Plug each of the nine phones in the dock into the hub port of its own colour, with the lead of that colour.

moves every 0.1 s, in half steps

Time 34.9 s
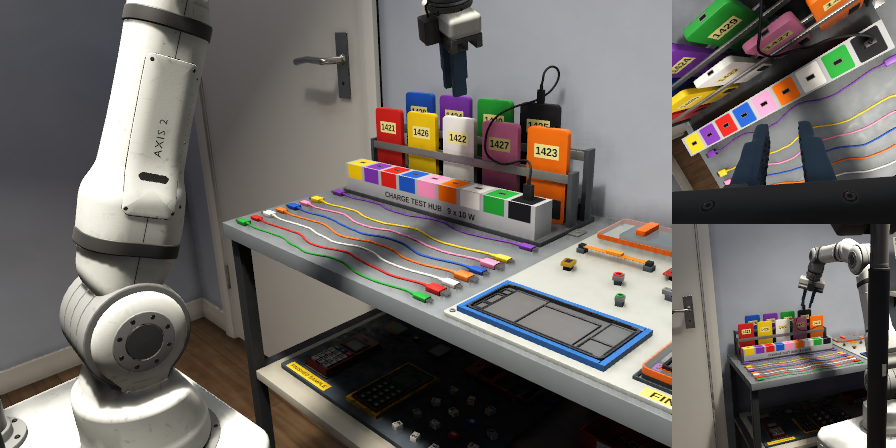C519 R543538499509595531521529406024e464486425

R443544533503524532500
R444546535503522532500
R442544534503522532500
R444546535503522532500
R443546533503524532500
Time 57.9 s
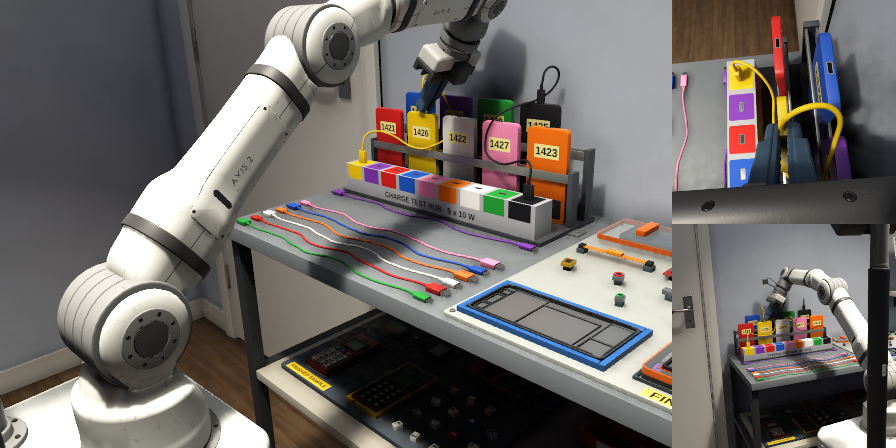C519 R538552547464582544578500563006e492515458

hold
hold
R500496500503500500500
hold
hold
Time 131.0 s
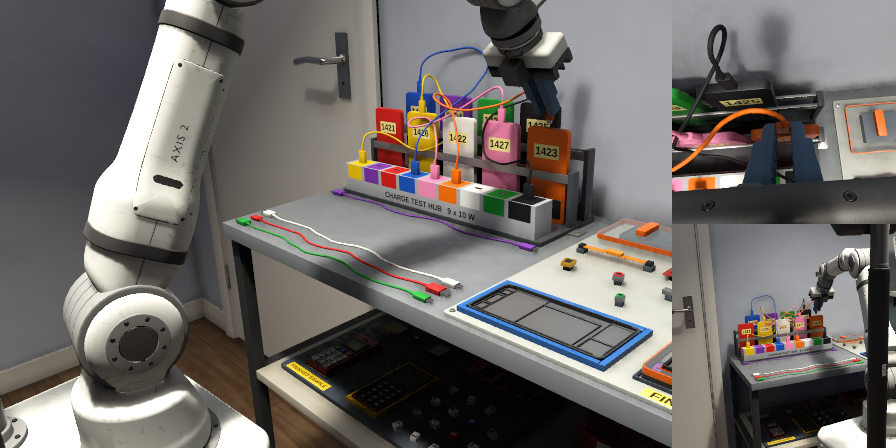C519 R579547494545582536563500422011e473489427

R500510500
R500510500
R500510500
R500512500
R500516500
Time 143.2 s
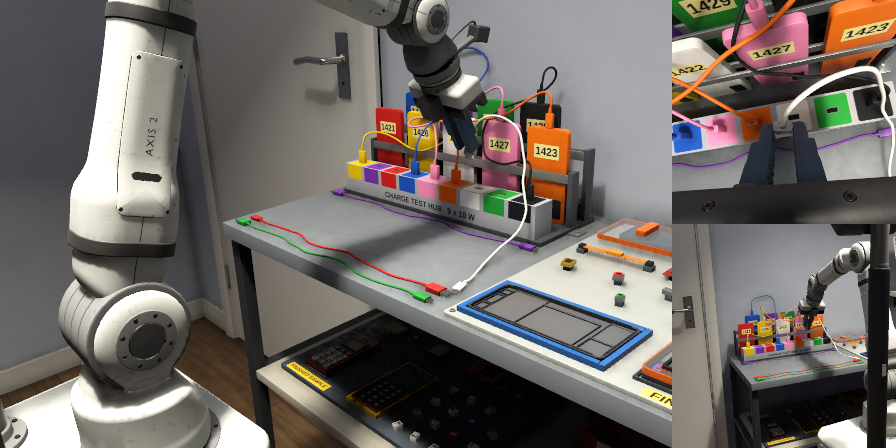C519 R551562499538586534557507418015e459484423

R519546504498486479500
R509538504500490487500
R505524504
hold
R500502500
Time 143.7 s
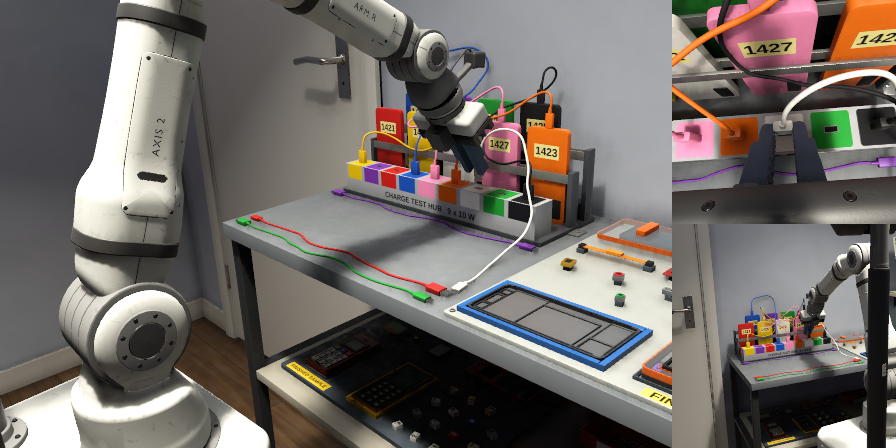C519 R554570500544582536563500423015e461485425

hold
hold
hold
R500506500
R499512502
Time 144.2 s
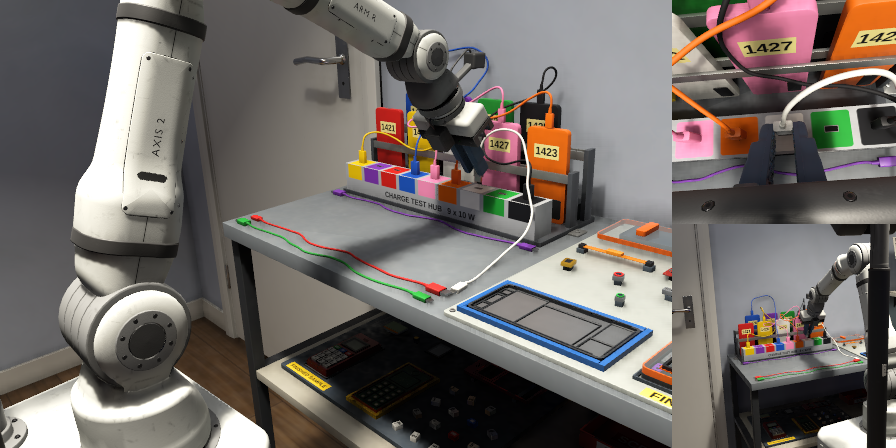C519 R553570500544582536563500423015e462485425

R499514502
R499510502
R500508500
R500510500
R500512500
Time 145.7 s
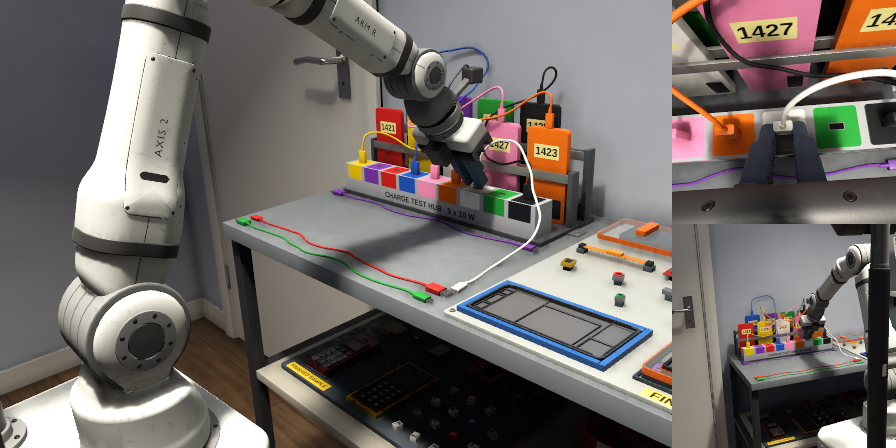C519 R553575501545581537563500423015e463486426

R498498499
hold
R498498499
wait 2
R498498499500500500513
hold
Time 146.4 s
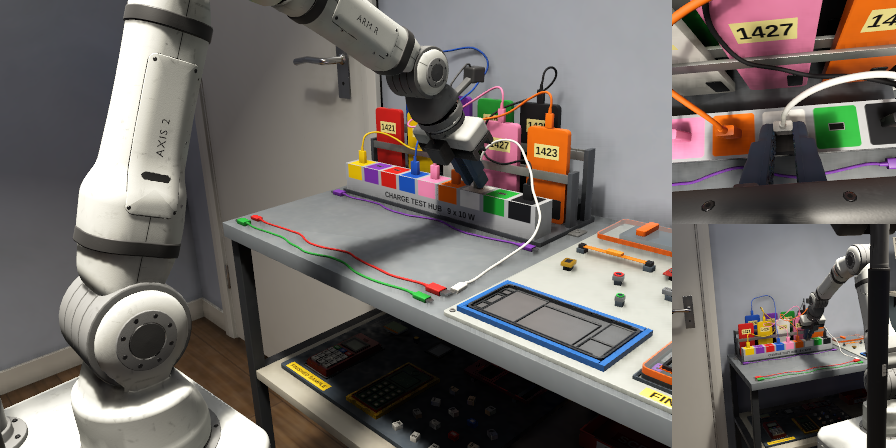C519 R553575501544582536563500423016e463486427

hold
hold
hold
hold
R495488496500500500495
R487476490497500500500
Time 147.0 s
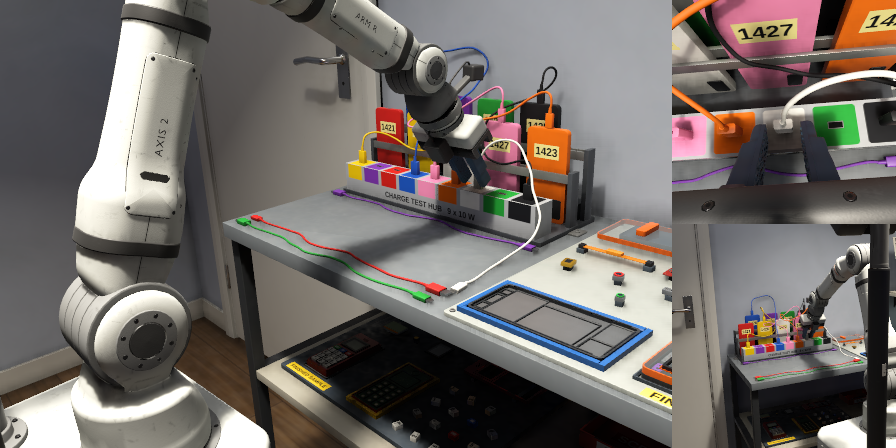C519 R553574500544582536563500423028e463486426

R476456479494498505500
R469446472488498509500
R472452464481496516500
R478470459474494521500
R486494455471492526500
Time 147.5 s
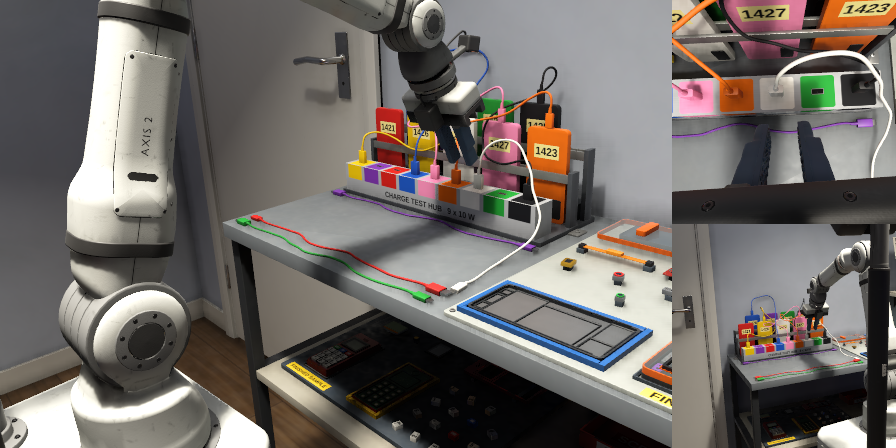C519 R546564492533591525566496425023e457483422

R491506451468492526500
R493512452468492526500
R493512452468492526500
R491512451468492526500
R493514452468492526500
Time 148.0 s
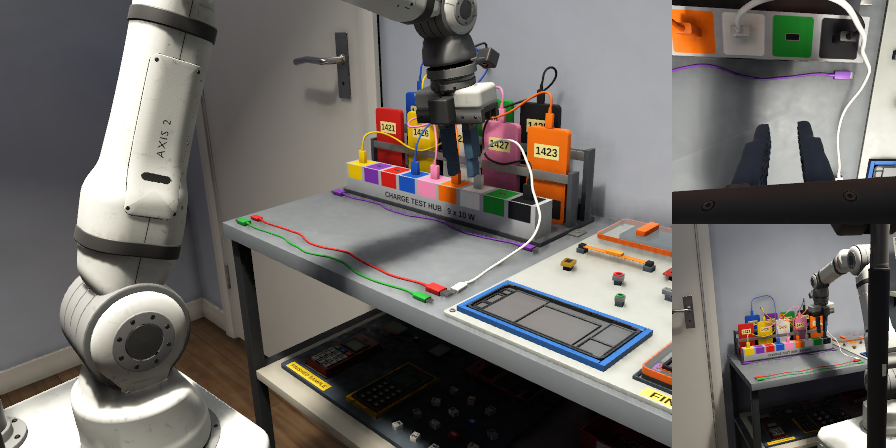C519 R544566481512599502572493431023e465486426

R493514452469492525500
R493514452469492525500
R490516453468492526500
R491520456468492526500
R491522456468492526500
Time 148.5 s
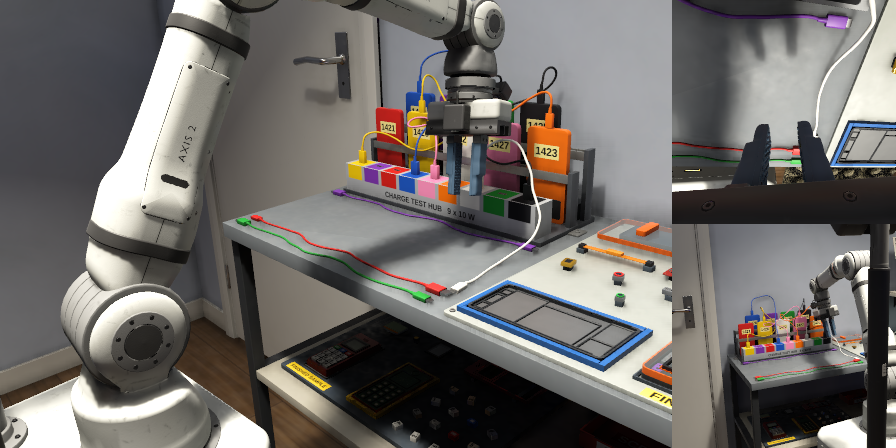C519 R542571468489595472579492440023e474491431

R491522456468492526500
R491524456468494526500
R491524458469492525500
R489522457469492525500
R489524457469492525500
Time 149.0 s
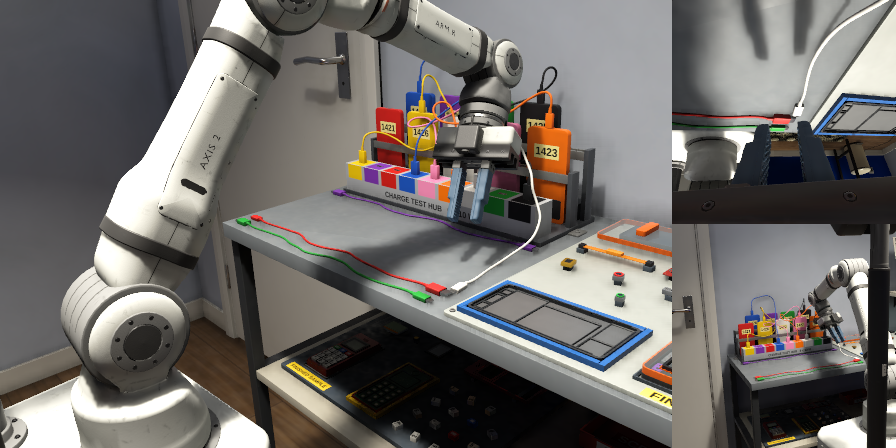C519 R540577457471580447585495447023e484498438

R491526461469492525500
R495528466471492526500
R500532480473494523500
R505536494478494516500
R506528502486496509500
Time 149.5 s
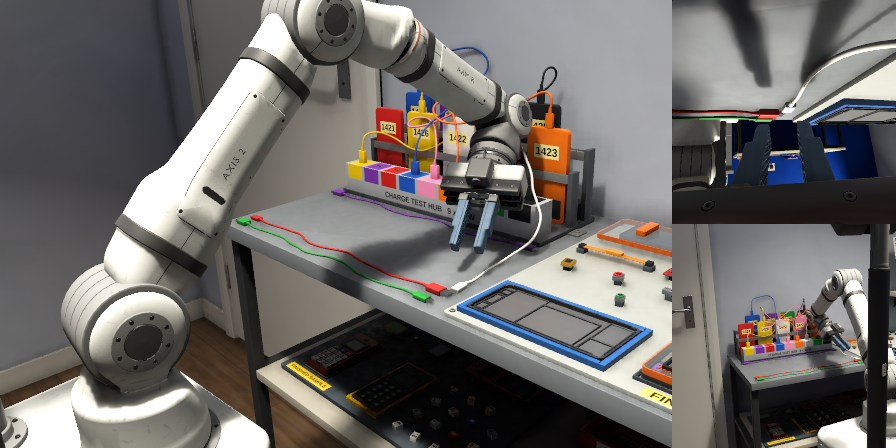C519 R539585451462559429588499453023e493507445

R503516502494498505500
R501506498498500503500
R500502500
hold
hold
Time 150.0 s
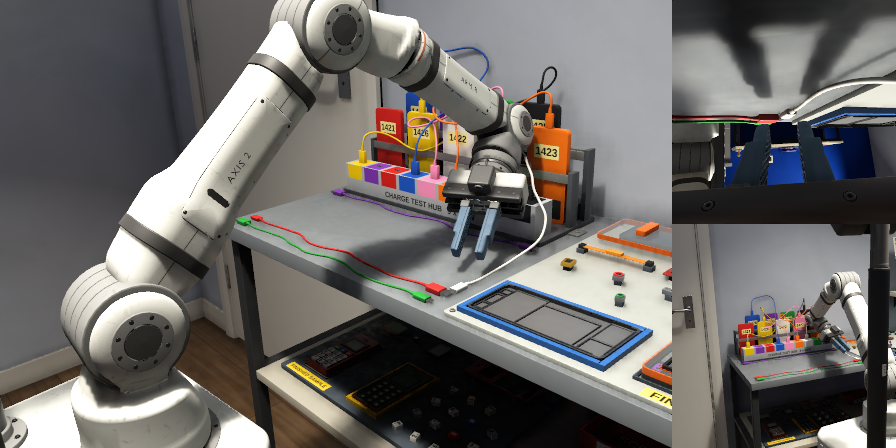C519 R540587451461557428588500453023e495510446

hold
R497500490
R491504478
R486506465
R484510458500502500500
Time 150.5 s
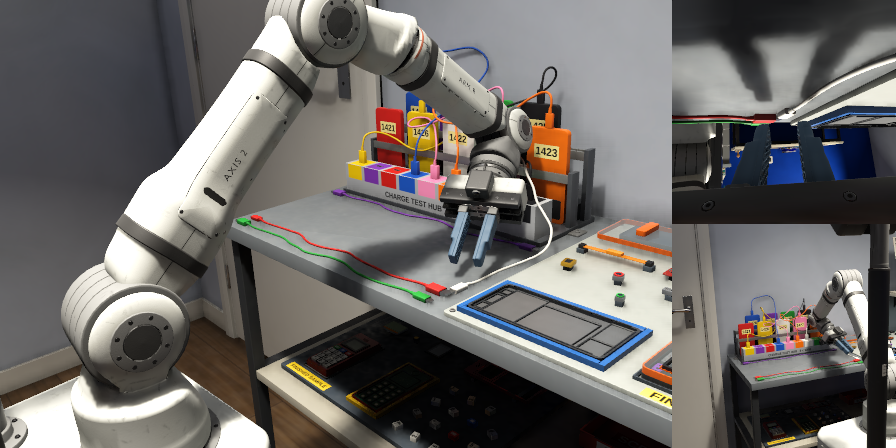C519 R538587446461557428588500453023e494508444

R484512458
R486514462500502500500
R489516474
R494518485
R496514495
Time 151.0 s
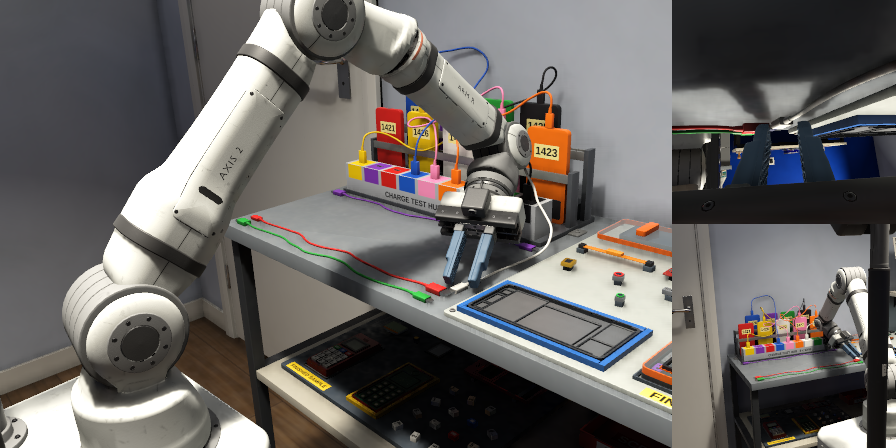C519 R535591439460557428588500452023e494505441

R500508497
hold
R500500500500500500477
hold
hold
hold
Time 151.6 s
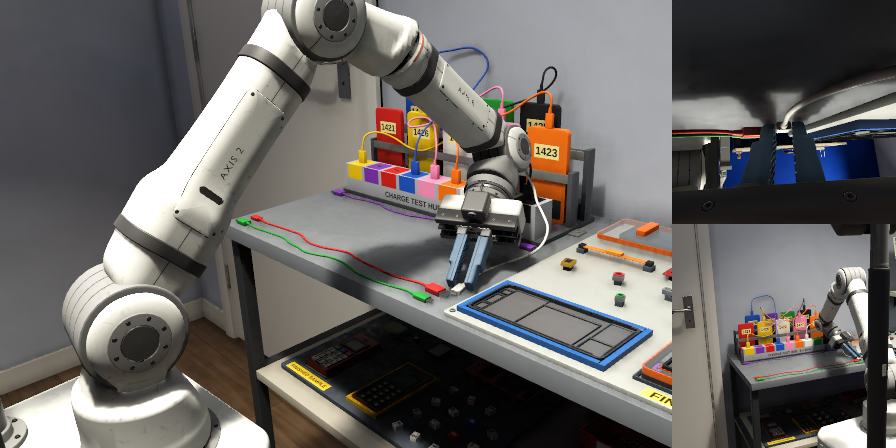C519 R535592439460557428588500452013e494506441

hold
hold
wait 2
R500492500501500498500
R499482504505502496500
R498464516510502493500
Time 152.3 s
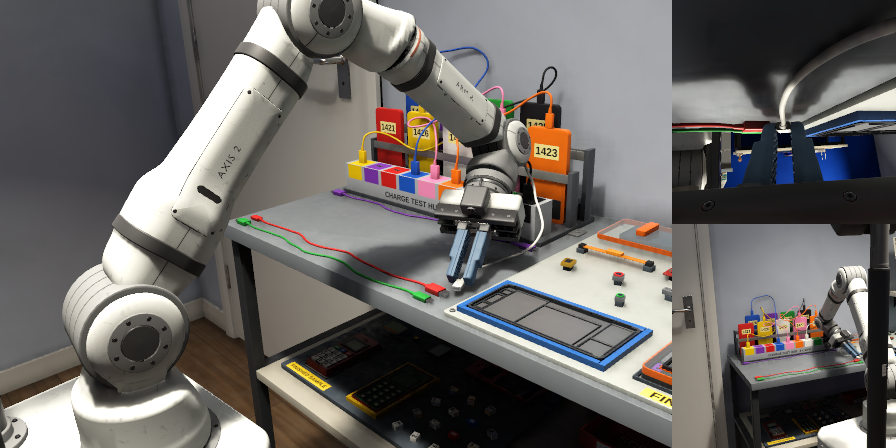C519 R535590440461559430587500451011e493505440

R499450532517504488500
R499440549522506481500
R499434559527508477500
R498432566528508476500
R498432566529508474500
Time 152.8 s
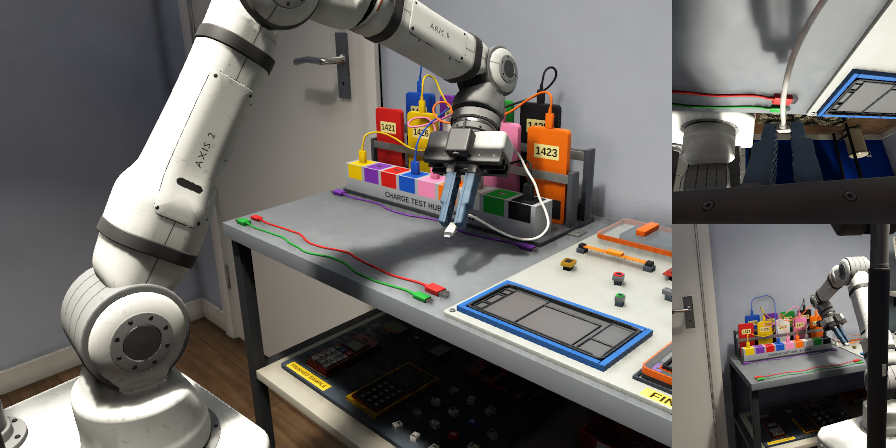C519 R535574453470579446584495446011e482496436

R497432568531506475500
R497434568531506475500
R502438571529508477500
R506444576528508476500
R508450580529508474500
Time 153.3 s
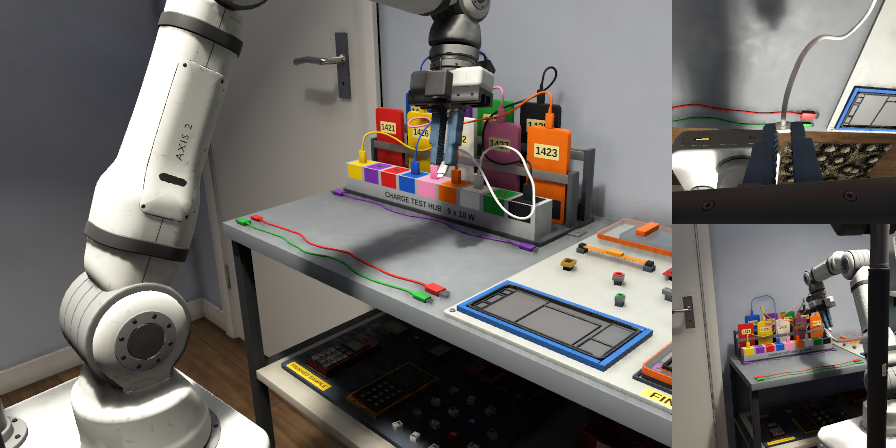C519 R535559470484593468580492440011e472490432

R506454582531508475500
R509454582531508475500
R511454583531506475500
R511454583529506474500
R511456583531508475500
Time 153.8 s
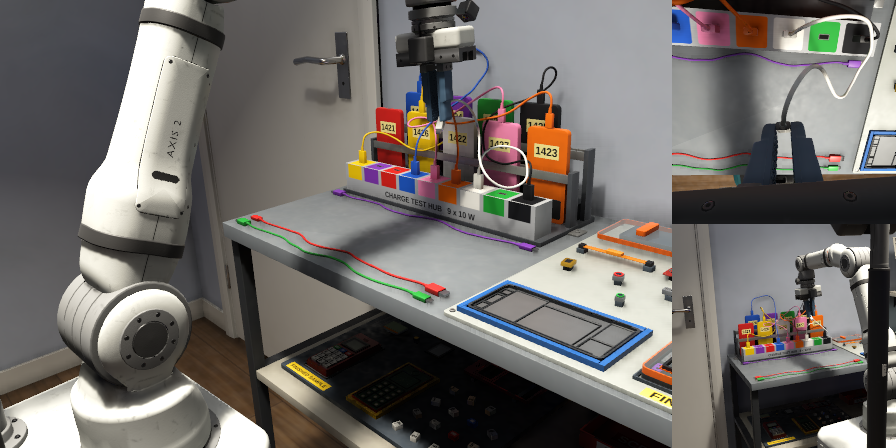C519 R537547491505600493574492433011e466488432

R511458583531508475500
R514462585531506475500
R521474586529506474500
R528486586529508474500
R534496585531508475500
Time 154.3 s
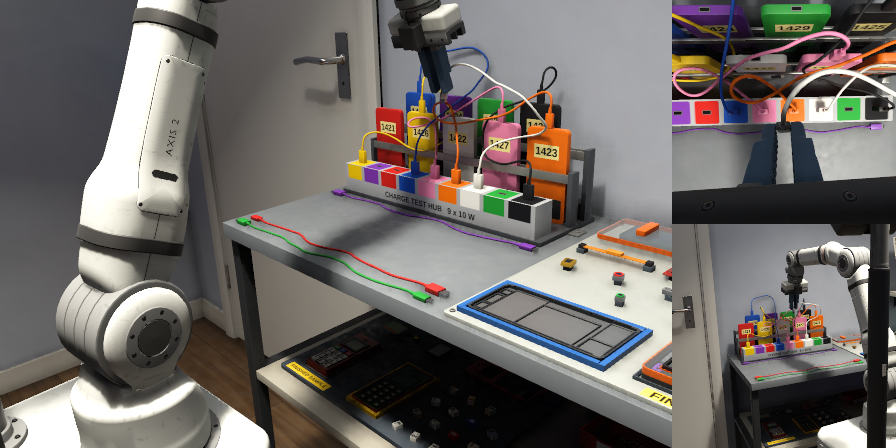C519 R542539515529594520567495426011e463488434

R534502582531506475500
R534514568527506477500
R531524553522506481500
R525532533515504486500
R517530518509502492500
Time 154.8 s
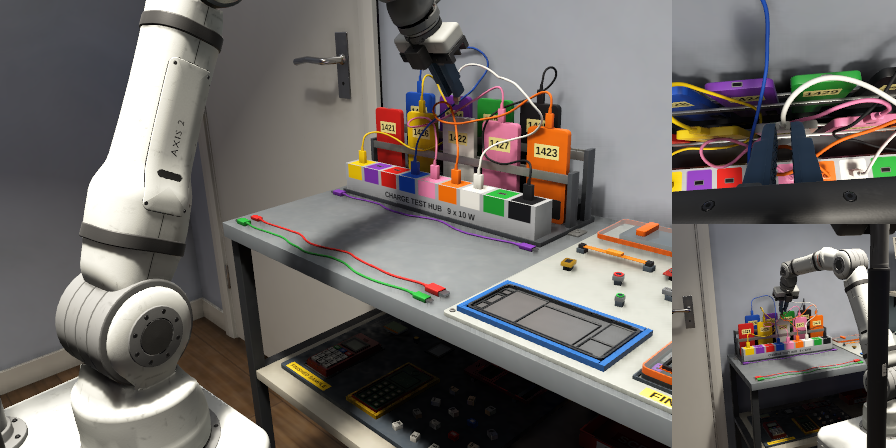C519 R550544529544583535563500422011e464489437

R508520506
R504510501
hold
hold
hold
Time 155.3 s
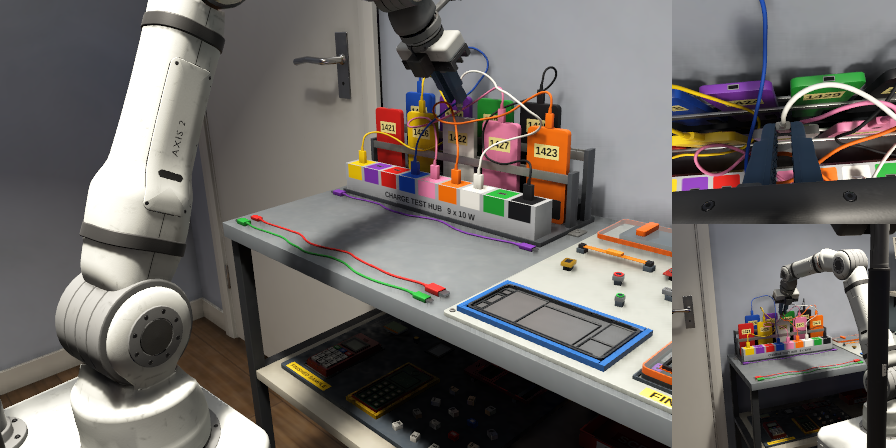C519 R551546529545582536563500422011e465490438

hold
hold
R497502498
R494504495
R493506492
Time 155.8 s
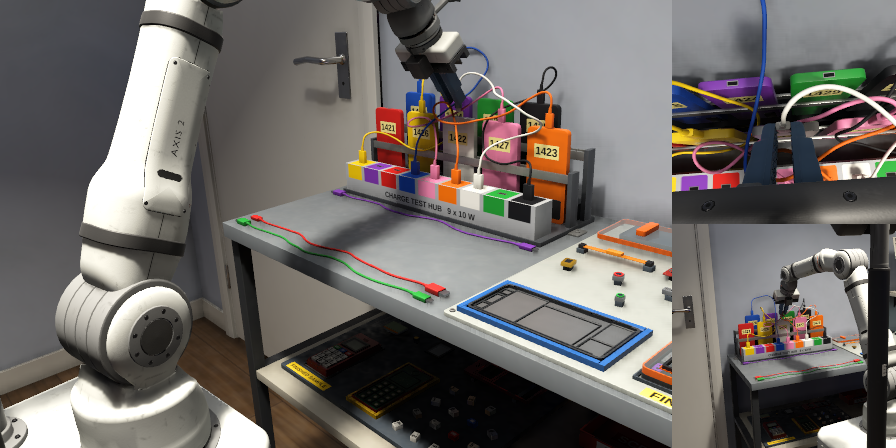C519 R550546529545582536563500422011e464489437

R493508492
R496512495
R500510497
R503506502
R505502504
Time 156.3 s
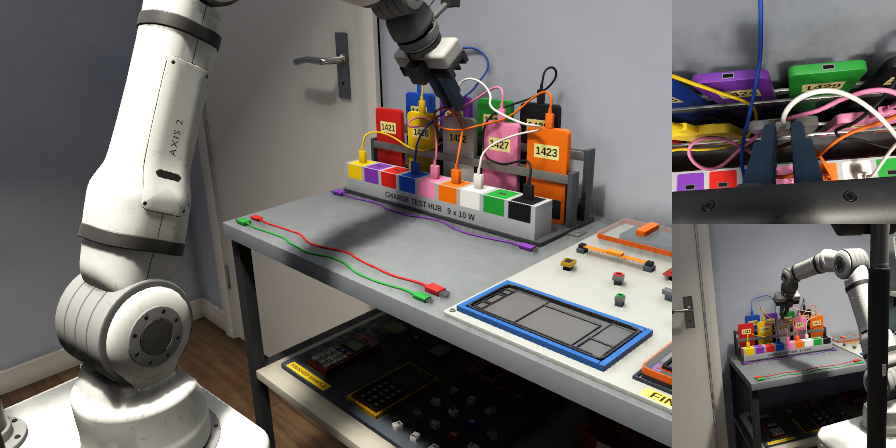C519 R550548528545582536563500422011e464489437

R507500508
R507500508
R505500506
R505500504
R503498502
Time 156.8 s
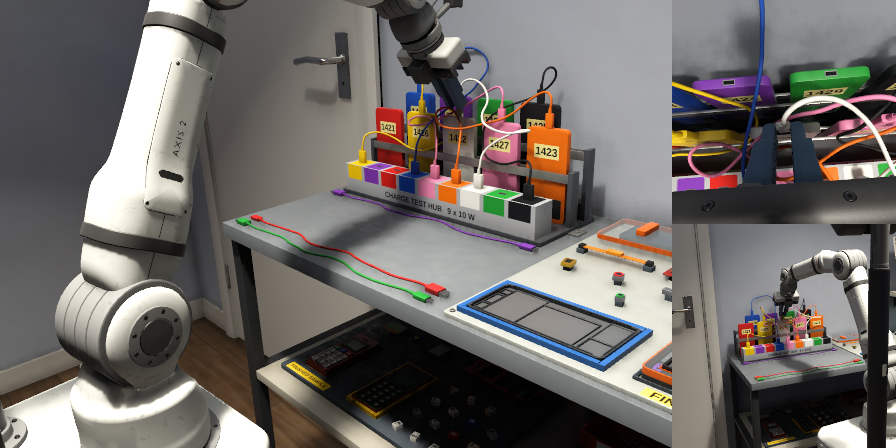C519 R551549529544582535563500422011e465490438

R500500500
hold
hold
hold
hold
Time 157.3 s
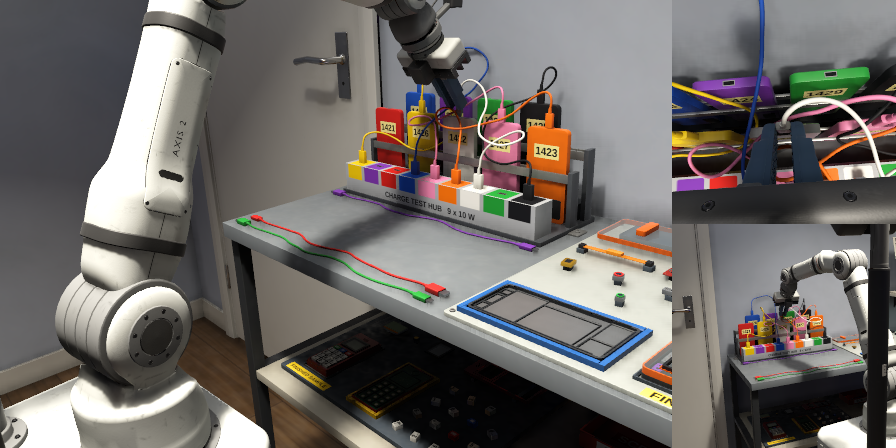C519 R551549529545582536563500422011e465490438

R500502500
R500506500
R500512500
R500516500
R500520500
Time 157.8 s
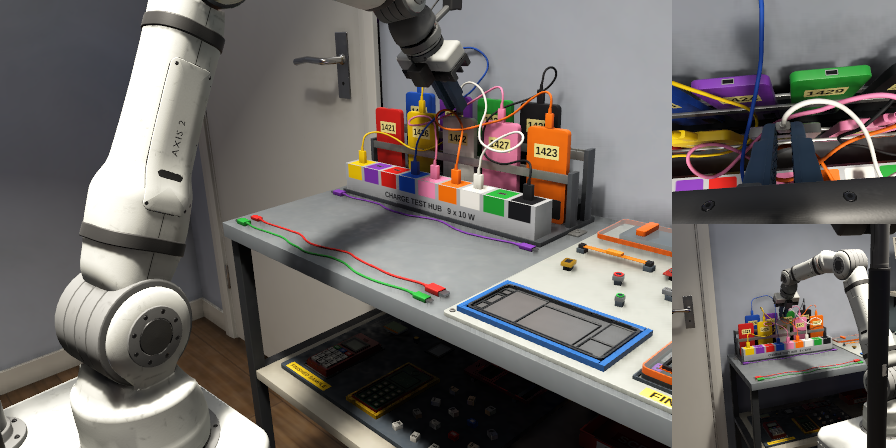C519 R551550529545581537563500422011e465490438

R502524501
R502528501
R502528501
R502530501
R502528501
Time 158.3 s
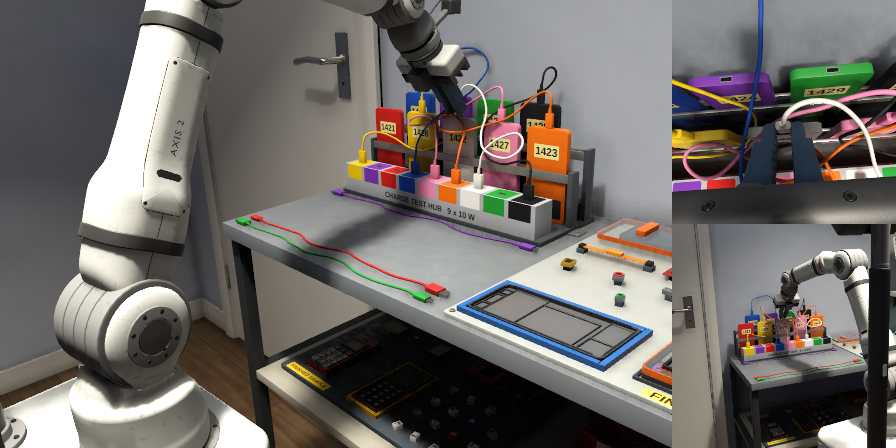C519 R551551529547580537563500422011e465489438

R502514501
R500502500
R500498500
R500494500
hold
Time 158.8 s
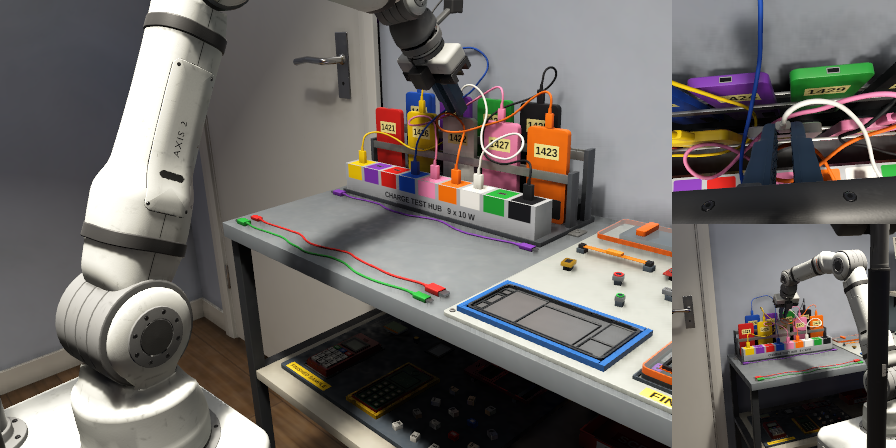C519 R551551530544582536563500422011e465490438

hold
R498494499501500498517
hold
hold
hold
hold
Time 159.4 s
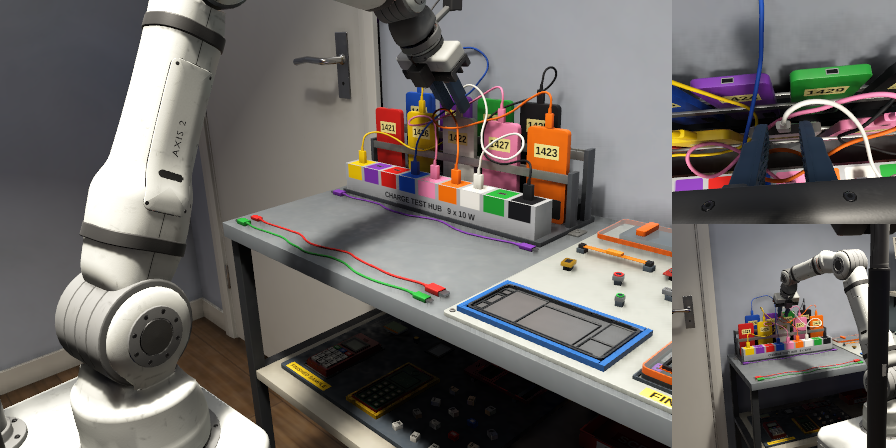C519 R551550529545582536563500422028e465490438

hold
hold
hold
hold
R495490496500500500496
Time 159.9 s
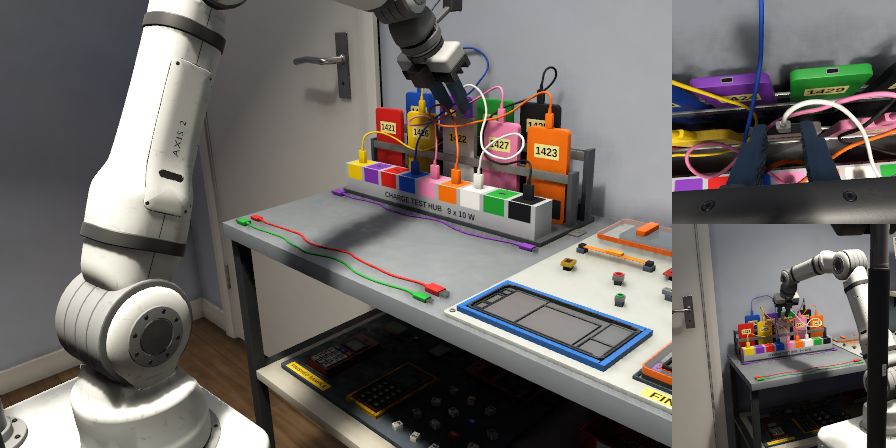C519 R551550529545582536563500422028e465490438

R487478490499498502500
R477458481496496502500
R469446472492494501500
R464450461484488501500
R463466453476484502500
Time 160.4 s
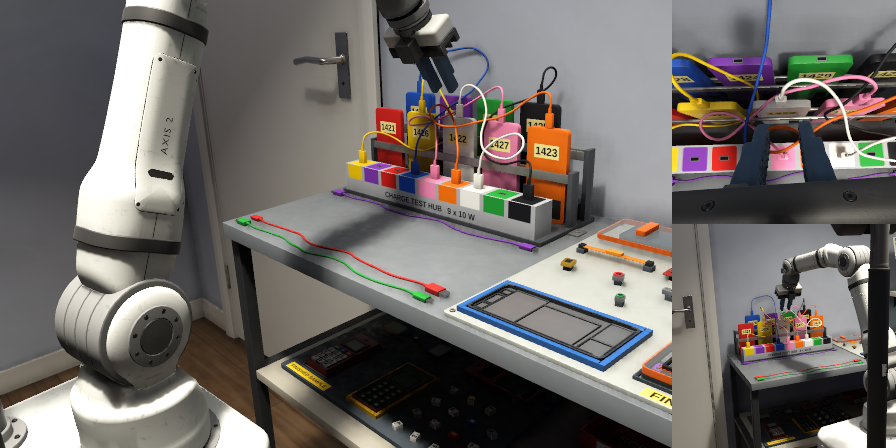C519 R544539522542585532568494427024e460487433

R468484446470480503500
R470498443468478503500
R474508441466476505500
R476516442466478505500
R480526443468478503500
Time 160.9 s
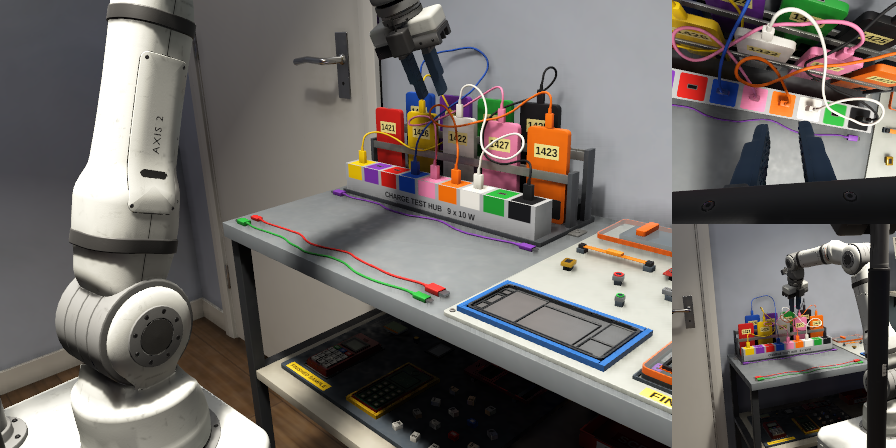C519 R537541508535593514581478445024e457485429

R483532445468478503500
R488538446466478505500
R488540449466478505500
R487540448468476503500
R485540446468476503500
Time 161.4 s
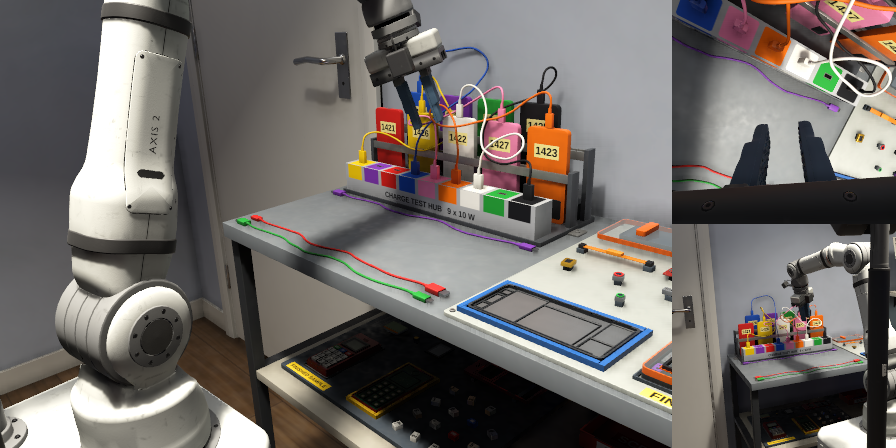C519 R533550494531595494590469471024e456484428

R487540448469478505500
R487538448468478503500
R487538448468478503500
R487538448468478503500
R487538448466478505500
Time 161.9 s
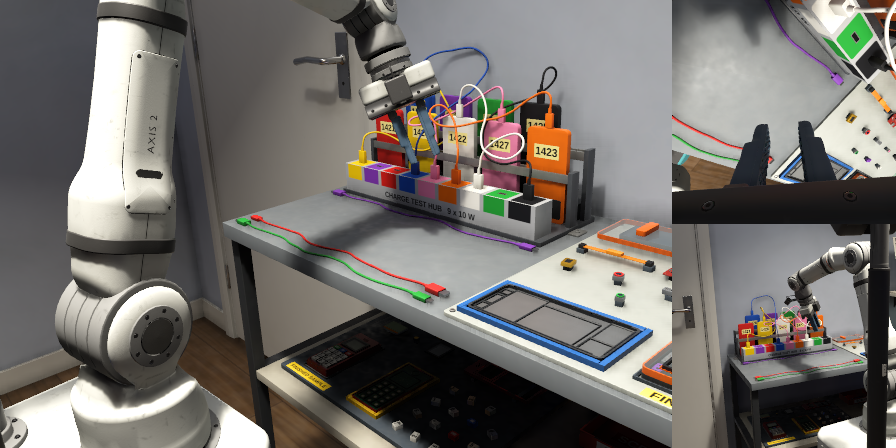C519 R530561481531591474594467498024e455484427

R485536446466478505500
R485536446468478503500
R485534444468478503500
R483532442468478503500
R483530442468478503500
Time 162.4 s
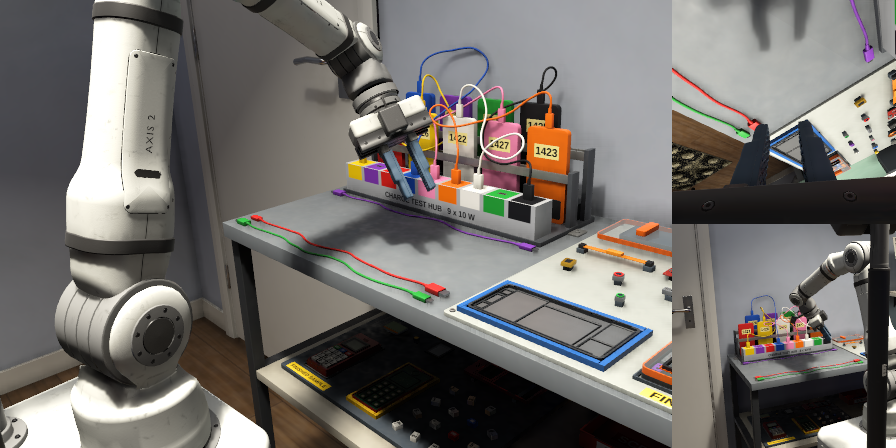C519 R526570467536582455593474526024e454484426

R483530442468476503500
R483530442468476503500
R483530442468478503500
R483530442469478505500
R485532449469478505500
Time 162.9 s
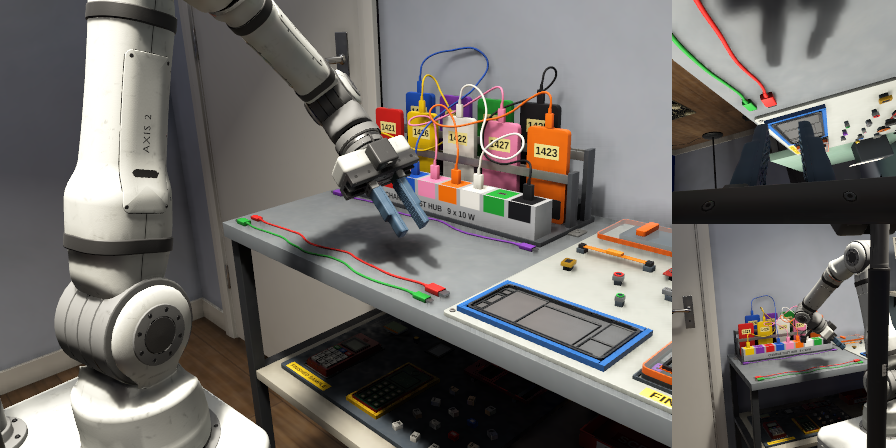C519 R522578452544568442586488550024e452483425

R488534456470480503500
R496536475473482503500
R503536490478486503500
R506528499486490502500
R503516502
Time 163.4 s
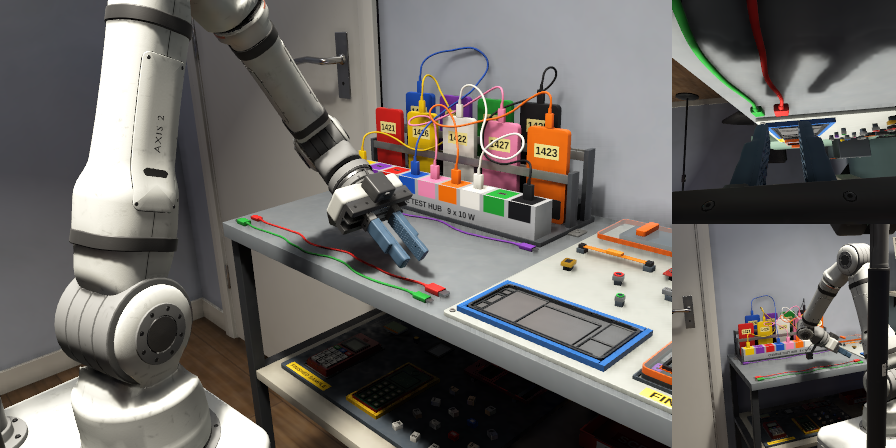C519 R522586448551558436578500562024e455485432

hold
R500502500500500500500
R500500500
hold
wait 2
R508504489500502500496
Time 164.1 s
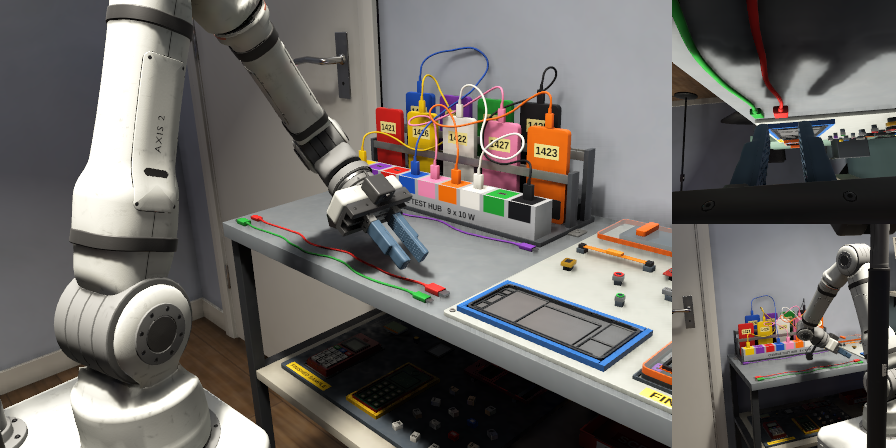C519 R522586448551558436578500562024e455486432

R517508478500504500500
R523514465500508500500
R526516462500508500500
R521520468500506500500
R513522480
